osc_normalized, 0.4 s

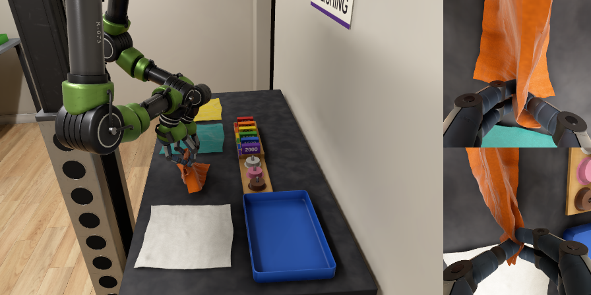R 182 -11 128, 31 1 -95, 95 1 31, 0, tips 0 -6 142, 12 6 144, -12 7 145. L 175 156 53, 9 0 -100, -100 -1 -9, 0, tips 0 6 146, 12 -4 147, -12 -4 147. Base. Camera 294 -973 737, 0 86 -50, 100 -3 -5

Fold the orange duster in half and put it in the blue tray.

[0.019, -0.014, 0.134, 0.005, -0.102, 0.001, 1.00, 0.000, 0.000, 0.000, 0.000, 0.000, 0.000, 0.000, 0.000, 0.000, 0.041, 0.057, 0.247, 0.002, -0.234, -0.001, 1.00, 0.000, 0.000, 0.000, 0.000, 0.000, 0.000, 0.000, 0.000, 0.000, 0.000, 0.000, 0.000]
